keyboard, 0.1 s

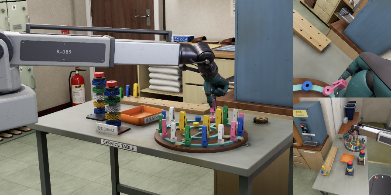R 233 452 1713, 0 100 0, 55 0 83, 0, tips 15 36 122, 16 62 122, 7 32 70, -8 29 64, -17 31 56. Base. Camera 542, -1 24 97, 100 3 0

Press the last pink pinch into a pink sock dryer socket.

-
